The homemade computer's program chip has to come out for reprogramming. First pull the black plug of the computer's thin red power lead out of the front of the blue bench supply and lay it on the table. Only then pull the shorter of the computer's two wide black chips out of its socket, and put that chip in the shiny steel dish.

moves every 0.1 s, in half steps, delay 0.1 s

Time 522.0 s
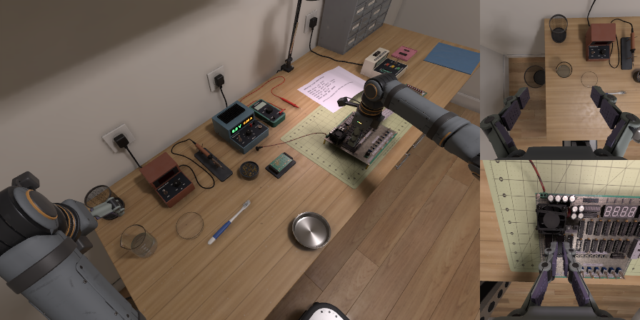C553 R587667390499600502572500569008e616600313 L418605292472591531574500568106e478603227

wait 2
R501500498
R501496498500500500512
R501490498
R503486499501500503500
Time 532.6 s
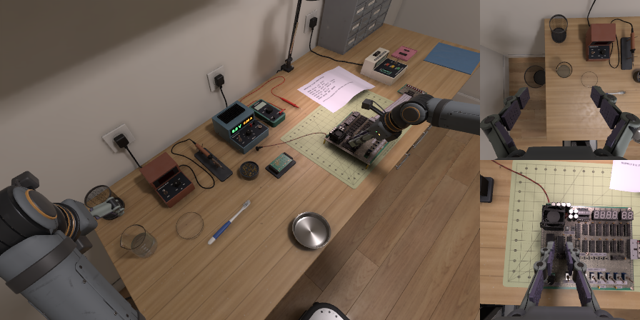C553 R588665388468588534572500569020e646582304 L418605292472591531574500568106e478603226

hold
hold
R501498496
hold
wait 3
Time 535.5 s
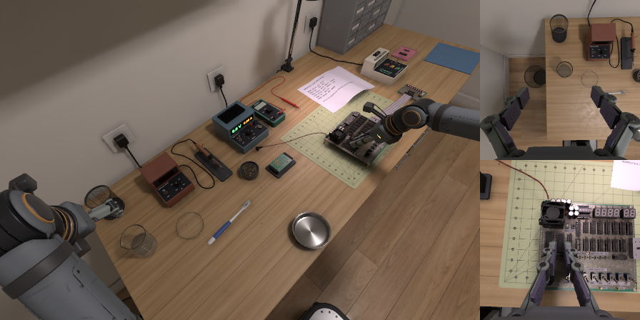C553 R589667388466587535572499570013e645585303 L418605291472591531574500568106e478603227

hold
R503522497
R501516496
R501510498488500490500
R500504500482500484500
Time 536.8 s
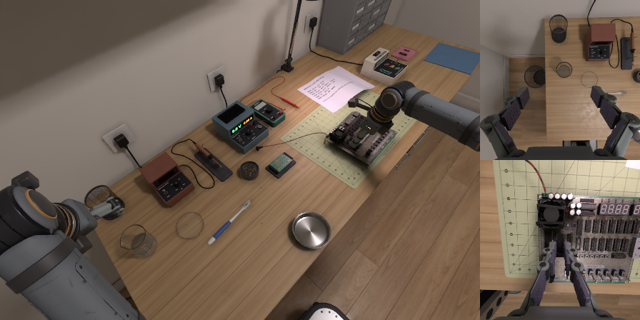C553 R588667389486598515572500570013e630596308 L418605292472591531574500568106e478603227

hold
hold
R499502496495500496500
R499500496494500494500
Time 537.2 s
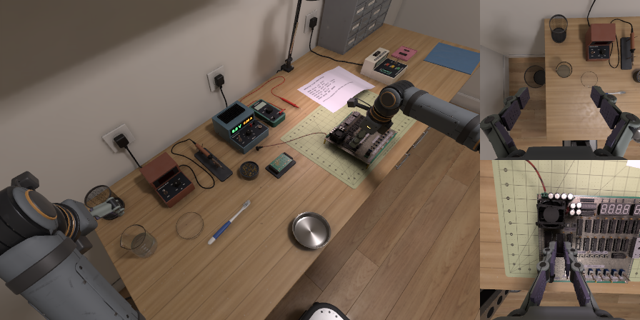C553 R588667389486598515572500570012e630596308 L419605292472591531574500568106e478603227

R499500497490500491500
R499500497488500490500
R499500497489500488500
R499500497488500490500
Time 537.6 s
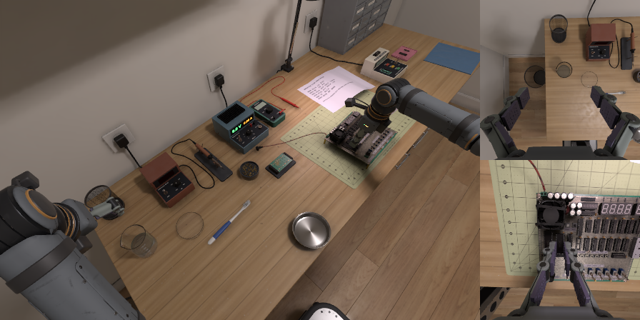C553 R588667389491599510572500569012e625598310 L418605292472591531574500568106e478603227

hold
R499500497495500496500
hold
hold
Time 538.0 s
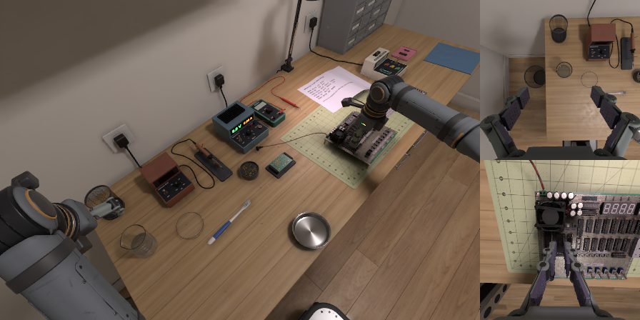C553 R588667389495600505572500570004e621599311 L418605292472591531574500568106e478603227

hold
hold
R499500497
R499496497500500500514
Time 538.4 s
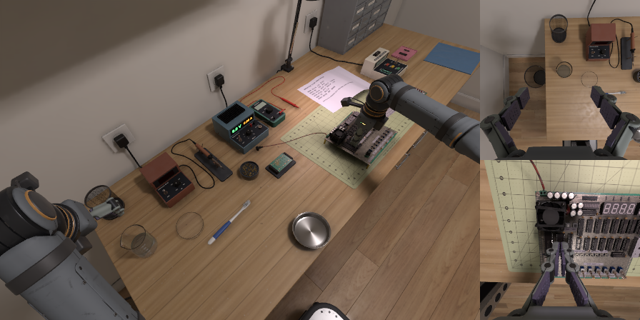C553 R588667389495600505572500570001e621599311 L418605291472591531574500568106e478603227

R499490496
R499486496501500503500
R503488497510500509500
R506492495518500516500
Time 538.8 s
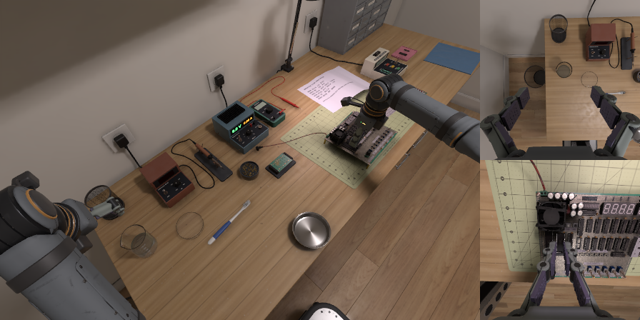C553 R588666389494600506572500569020e623598311 L418605292472591531574500568106e478603227

R508496494525500522500
R507496492525500527500
R505496491525500529500
R505496491525500529500
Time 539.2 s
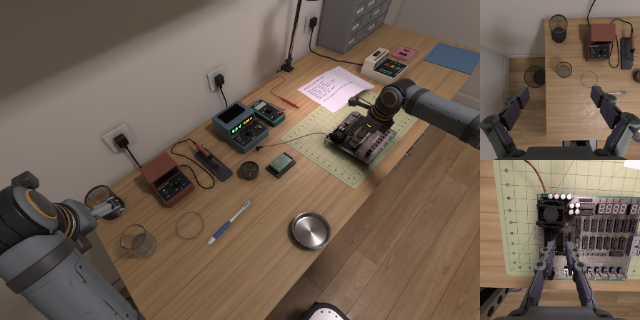C553 R589666389483597519572500569020e637591306 L419605292472591531574500568106e478603226

R504498493523500526500
R504500493521500521500
R502500494514500515500
hold
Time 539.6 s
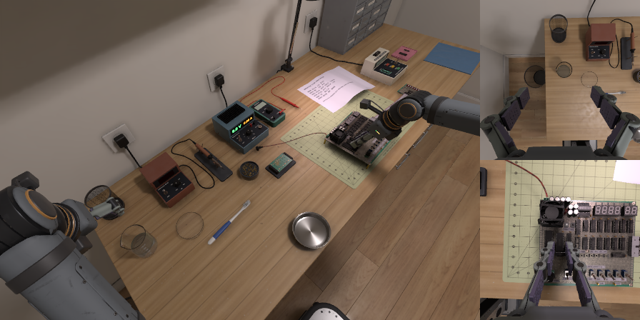C553 R590666388470590531572500569020e645583305 L418605292472591531574500568106e478603226

hold
hold
hold
R498496499492500491500
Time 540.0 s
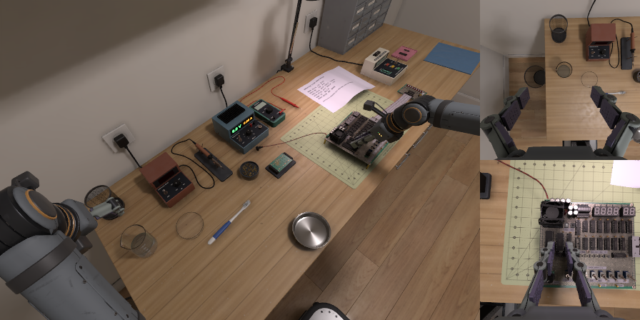C553 R590666388468589533572501569020e646582304 L418605292472591531574500568106e478603226

R497496501486500485500
R495494503481500480500
R494494505480500477500
R495496503483500480500
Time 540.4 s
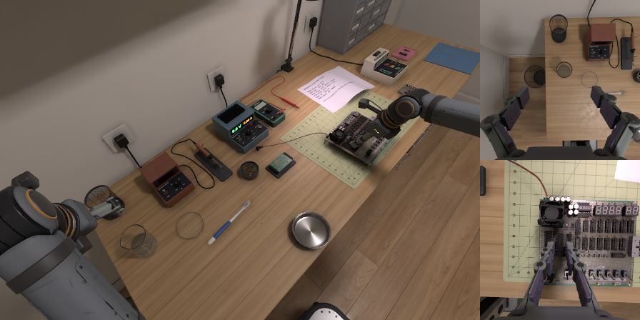C553 R589666388477594524572500569020e640589306 L418605292472591531574500568106e478603226

R496500501488500486500
R497502497
hold
hold
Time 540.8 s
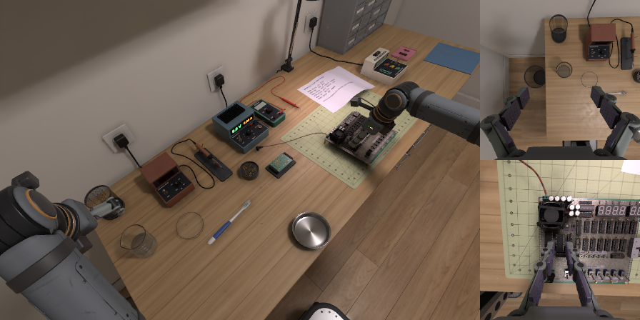C553 R588666389482597518572500570020e634593307 L418605292472591531574500568106e478603226

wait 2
R501500498
R501504498
R501510498
R501516498
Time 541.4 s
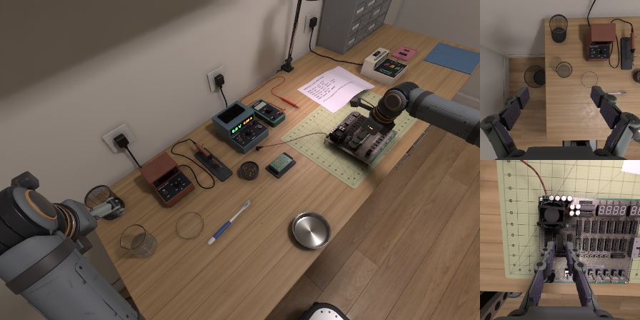C553 R588666389482597519572500570020e634594307 L418605291472591531574500568106e478603226

R501520498
R501524498
R501526498498500499497
R501528498
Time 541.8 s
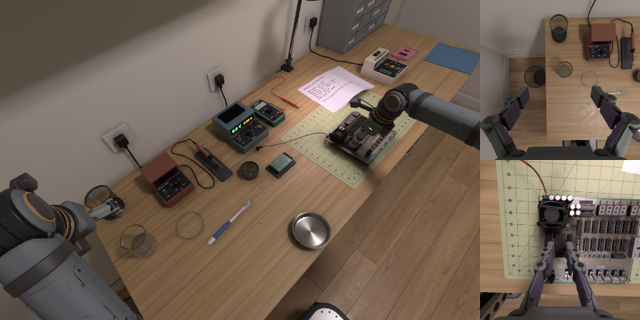C553 R588667389483597519572499570020e633595307 L418605291472591531574500568106e478603227

R501530498
hold
R503532499
hold
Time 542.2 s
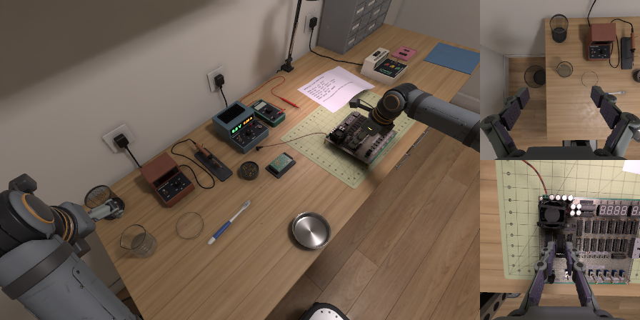C553 R588667389483597519572499570018e632595307 L418605291472591531574499568106e478603227

R503532499499502502500
hold
hold
hold
R503530499497502501489
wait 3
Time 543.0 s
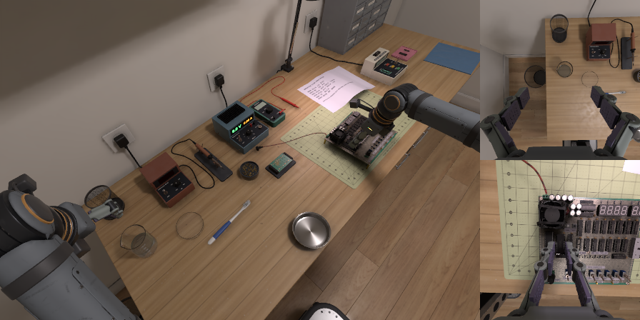C553 R588667389483597519572499570018e632595307 L418605291472591531574500568106e478603227

hold
hold
hold
hold
hold
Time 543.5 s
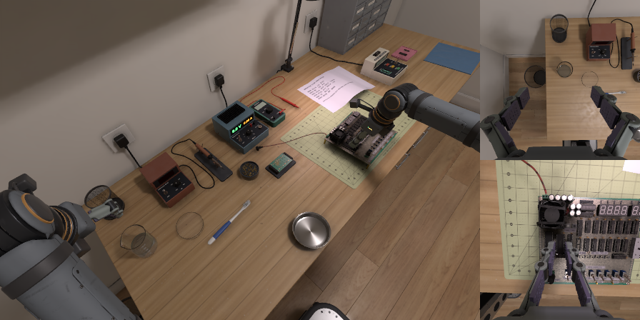C553 R588667389482597519572500569014e632595307 L418605291472591531574500568106e478603227

hold
R501532496
hold
R501532496500500500504
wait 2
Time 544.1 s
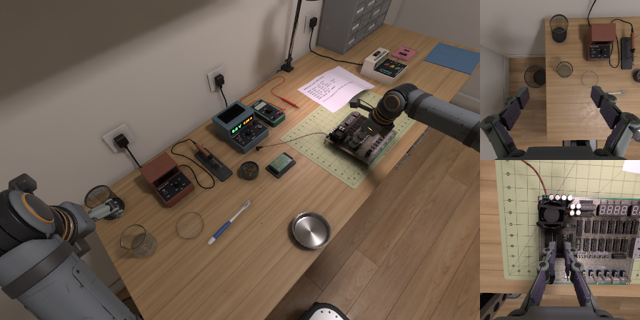C553 R588667389483597519572499569013e632595307 L418605291472591531574500568106e478603227

hold
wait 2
R501524496
R501516498496500499500
R500512500488500490500
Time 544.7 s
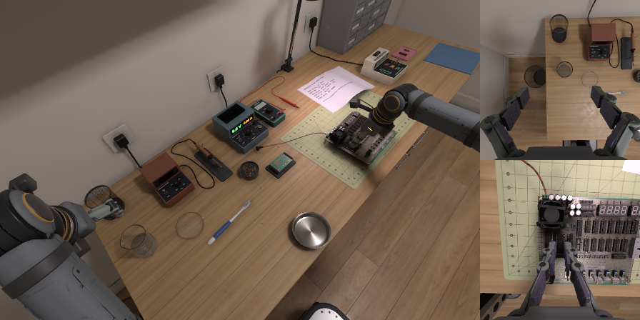C553 R588667389483597519572499570013e632595307 L418605291472591531574500568106e478603227

R499510502479500481500
R499508504471500472500
R497508501469500472500
R496506499477500478500
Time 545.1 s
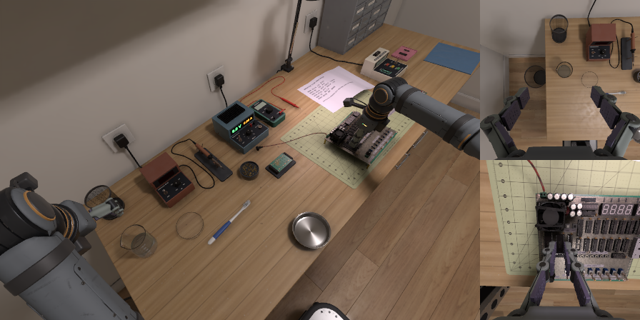C553 R588667390496600505572500570013e620599312 L418605291472591531574500568106e478603227

L503498499
R499508496497500497506
hold
hold
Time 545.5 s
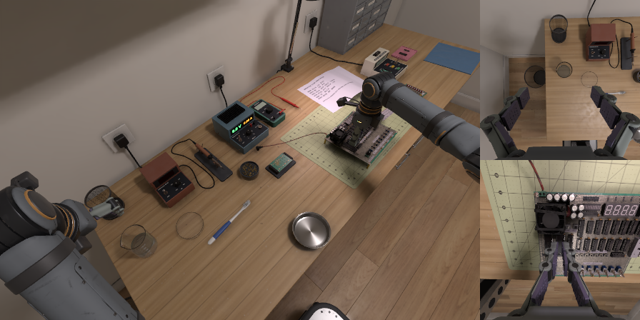C553 R588667390500600500572500570006e615599314 L418605291472591531574500568106e478603227

hold
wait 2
R501502496
R501496496500502500514
R501490496
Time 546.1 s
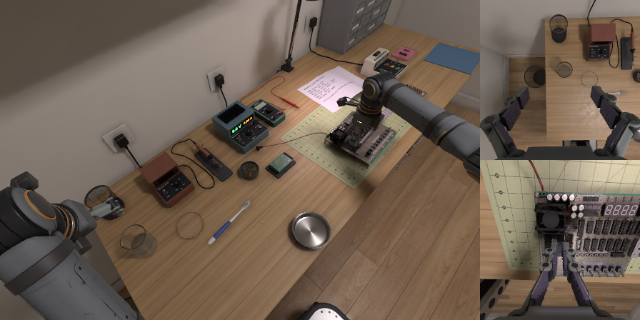C553 R588667390500600500572500569006e615599314 L418605292472591531574500568106e478603227

R501486496
R504486495508500509500
R504492493514500515500
R506498494521500521500
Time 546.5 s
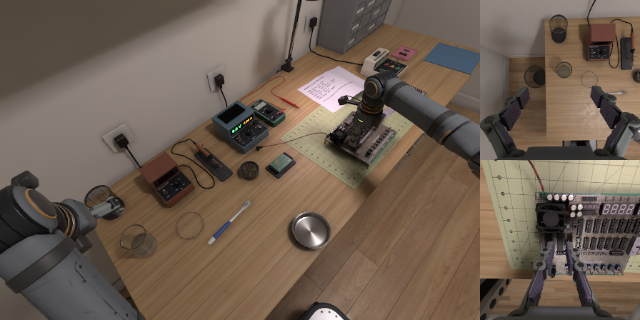C553 R588665390497600503572500569020e620599312 L418605292472591531574500568106e478603226

R506500494522500524500
R506502494520498523500
R504502493517498520500
R502502494510500514500
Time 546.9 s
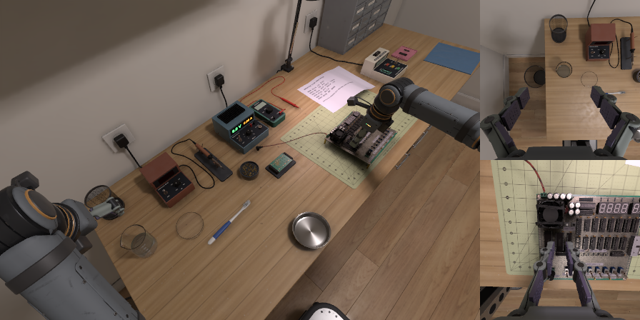C553 R589666389485598515572500570020e632595308 L419605292472591531574500568106e478603226

hold
hold
hold
hold
R498500499503498499500
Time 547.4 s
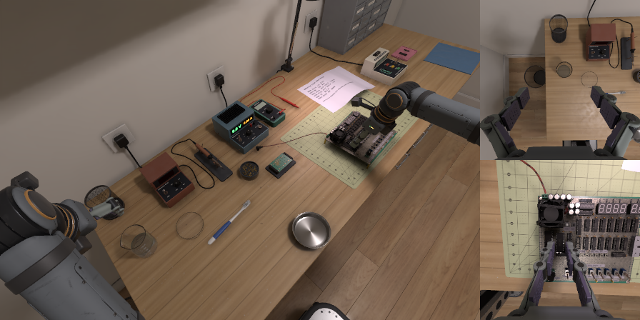C553 R589666389482597518572501569020e634593307 L418605292472591531574500568106e478603226

R496500499
hold
hold
hold
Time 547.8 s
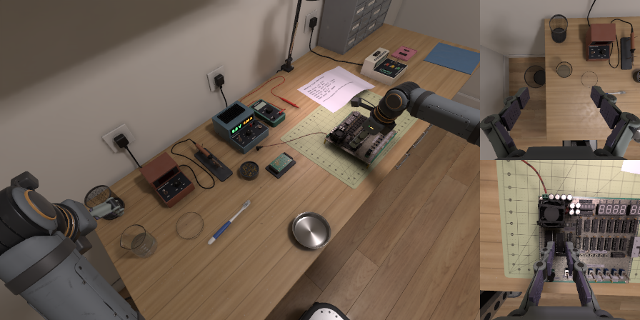C553 R589666389482597518572500570020e634593307 L418605291472591531574500568106e478603226

R498504499
R498510499
R498514499
R498520499
R498524499
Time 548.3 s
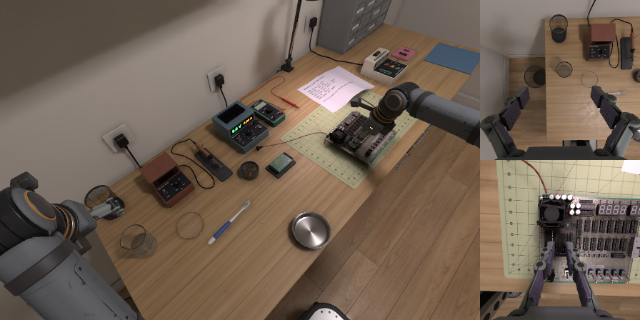C553 R589666389482597519571500570020e633594307 L418605291472591531574500568106e478603227

R498526499
R498528499
R499530497 L501500504
hold
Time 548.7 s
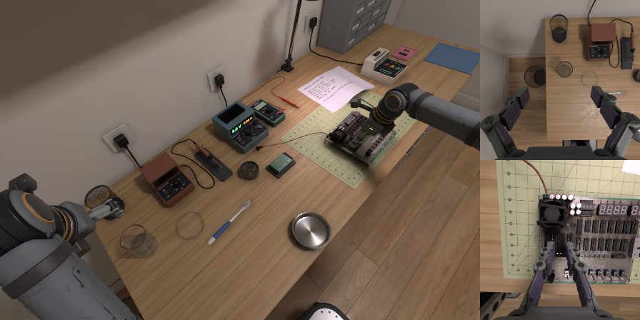C553 R589667389483597519571499570021e632595307 L418605291472591531574500568106e478603227

R500532500
R500532500497500501487
hold
hold
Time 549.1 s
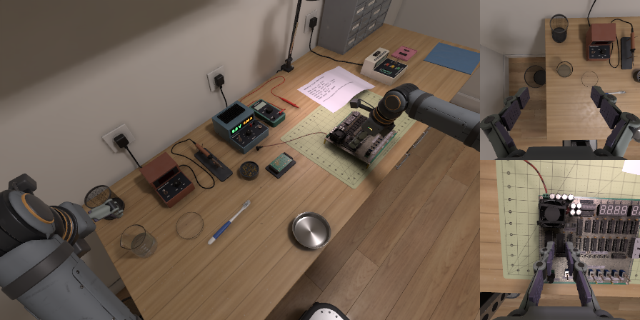C553 R589667389483597519571499570021e632595307 L418605290472591531574499568106e478603227

hold
hold
hold
hold
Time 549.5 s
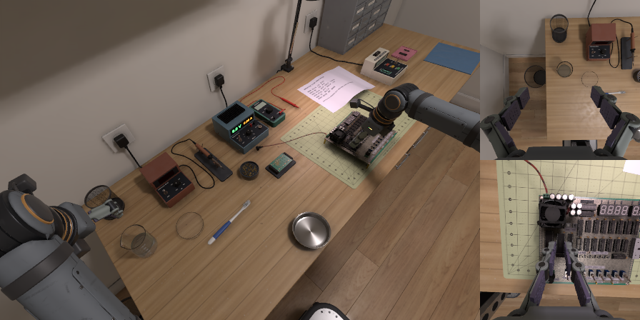C553 R588667389482597519571499570013e632595307 L418605291472591531574499568106e478603227

hold
R501532498499502502494
hold
R501534498
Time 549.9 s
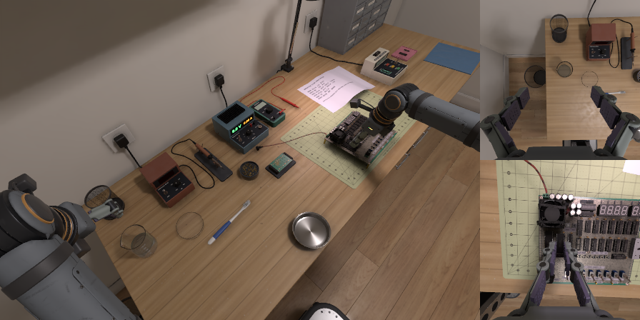C553 R589667389482596519571499571013e632595307 L418605291472591531574500568106e478603227

hold
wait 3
R499526497
R499520497
R499514497498502499500
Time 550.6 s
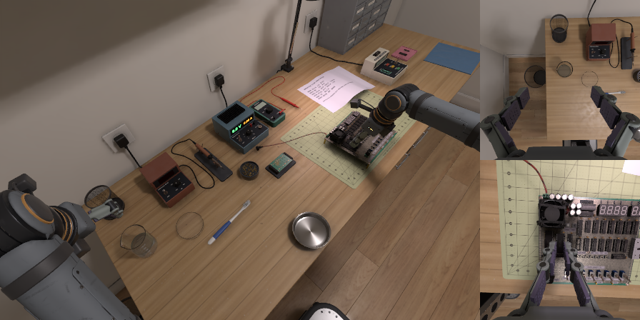C553 R589667389482596520571499571013e633595307 L418605291472591531574500568106e478603227

R499510497
R499510497501502496500
R499508497504502495500
hold
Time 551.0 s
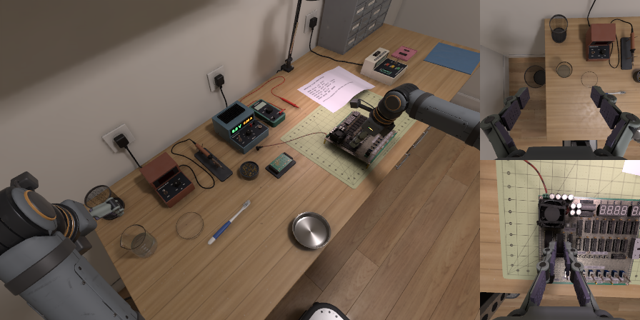C553 R589667389483597519571499571013e633595307 L418605291472591531574500568106e478603227

hold
hold
R499508497506502495500
R499508497508502494500
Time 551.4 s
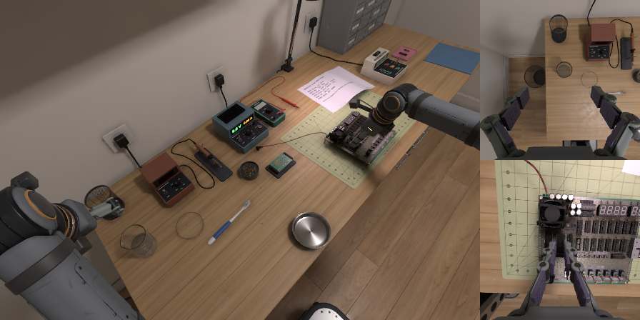C553 R588667389484597520571498571013e633595307 L418605291472591531574500568106e478603227

hold
R499508497
hold
hold
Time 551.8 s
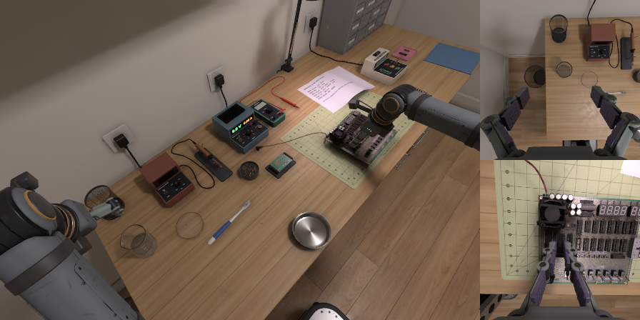C553 R588667389485597521571495570013e634595306 L419605291472591531574500568106e478603227

R501508498506502495500
R499508497508502494500
hold
hold
hold
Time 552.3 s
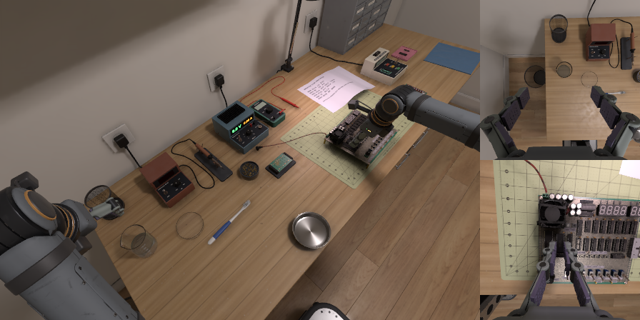C553 R588667389487596523571493570013e634595306 L418605291472591531574500568106e478603227

hold
R502510501500500500500
R502510501497500503500
R502512501494500506500
R502510501493502508500
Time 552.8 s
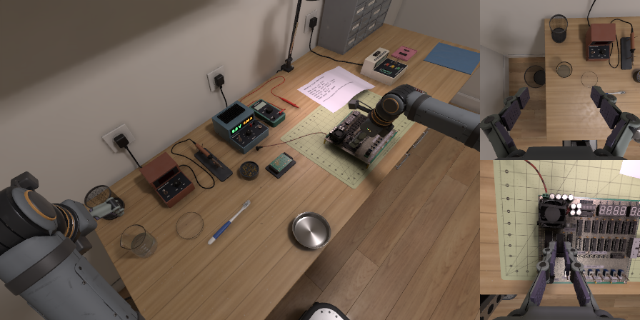C553 R588667389485597521571496570013e634595306 L419605291472591531574500568106e478603227

R500508500493502508500
R500508500491502508500
hold
R501508498494500506500
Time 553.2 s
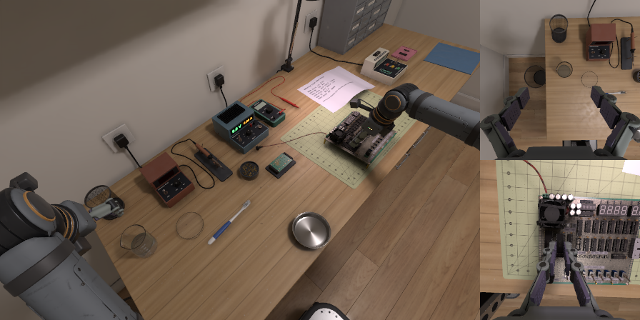C553 R588667389482597519571500570013e633594307 L418605291472591531574500568106e478603227

hold
hold
hold
R501506498494500505500
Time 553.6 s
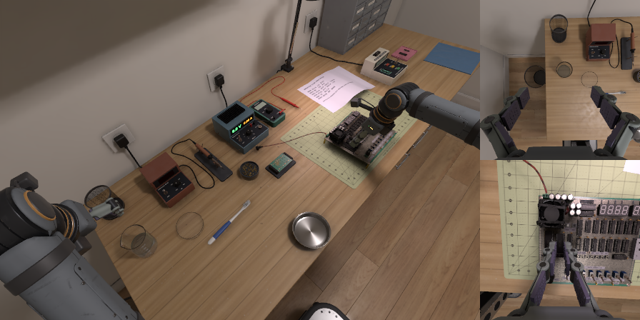C553 R588667389481597518571501570013e633594307 L418605291472591531574500568106e478603227

R501506498494500506500
hold
hold
hold
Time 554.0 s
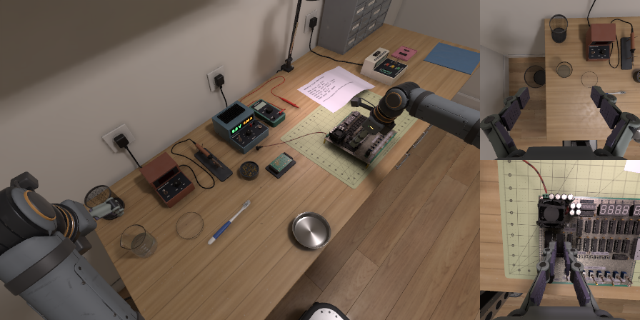C553 R589667389480597517571503570013e633594307 L418605291472591531574500568106e478603227

R501506498494500506500
R501506498493500508500
hold
R501506498494500506500
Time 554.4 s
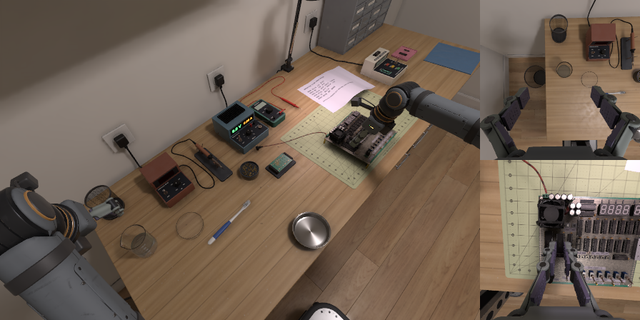C553 R589667389479596516571504570013e633594308 L418605291472591531574500568106e478603227

hold
hold
hold
R501506496500500500500
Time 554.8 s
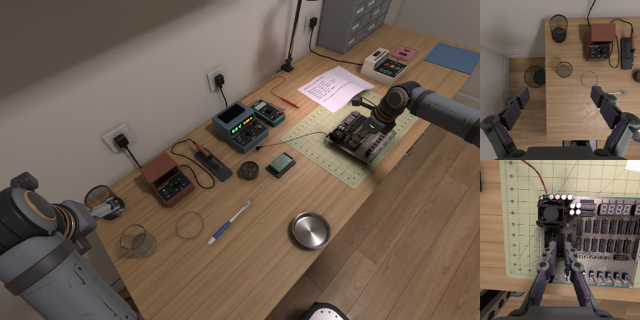C553 R589667389478596515571506570013e632594308 L418605291472591531574500568106e478603227

R499506496504500495510
R499502496507500492507
R499500496507500492500
R499494496
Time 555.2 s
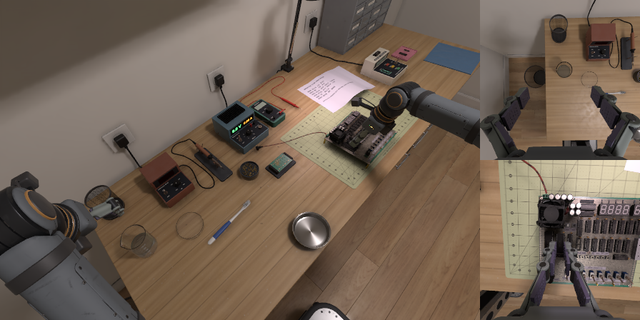C553 R588667389480596517572502570015e633594307 L418605292472591531574500568106e478603227

R501490496501498496500
R503488497492498491500
R503490497483500482500
R504492495476500476500
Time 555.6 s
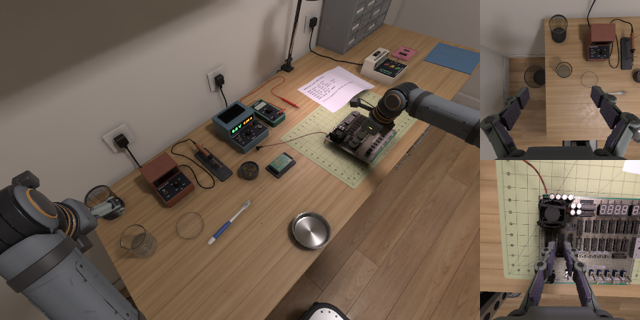C553 R589666389486598515571500570018e631595308 L419605292472591531574500568106e478603227

R504496493473502473500
R505500491471502472500
R505500491469502472500
R505498491467500471500
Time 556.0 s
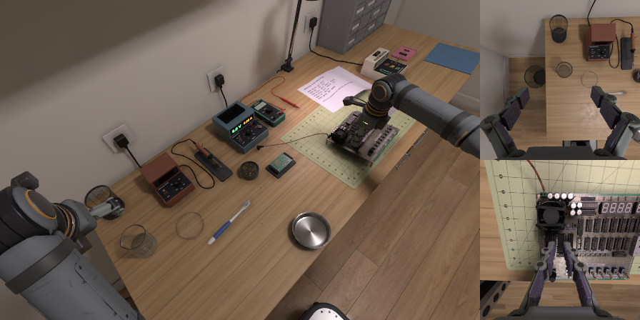C553 R589666389499600502572499570019e617599313 L418605292472591531574500568106e478603227

R502496492469500472500
R500498492474500475500
R499500491479500479500
R500500492
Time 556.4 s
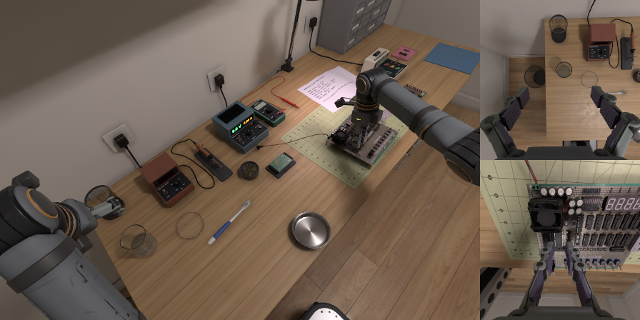C553 R590666388514598485572501569020e602596320 L418605292472591531574500568106e478603227

hold
hold
hold
hold
